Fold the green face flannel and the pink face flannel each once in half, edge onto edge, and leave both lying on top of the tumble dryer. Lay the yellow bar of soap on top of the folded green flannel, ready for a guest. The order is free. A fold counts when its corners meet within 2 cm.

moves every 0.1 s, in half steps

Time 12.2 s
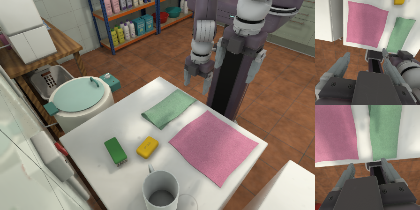C546 R533624399500600499426500567075e538511439 L553585370499600500431500572094e582477407

R503490523
R500498507
hold
hold
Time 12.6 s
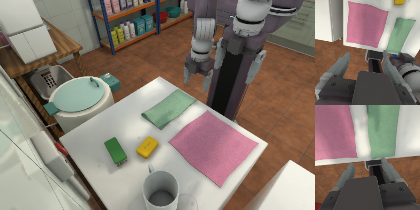C546 R533624400500600500426500567075e538509440 L553586370499600500431500572094e582477407

hold
R499498506
R499498506
hold
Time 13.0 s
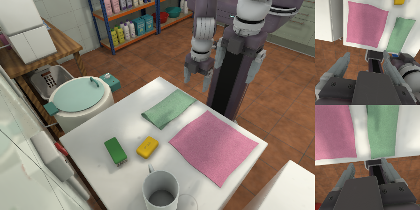C546 R533624401500600500426500567075e538509440 L553586370499600500431500572094e582477407

hold
R481486512500500500503 L495520506
R457472523500502500509 L489546508499500498497
R433458534 L481570512499502498500
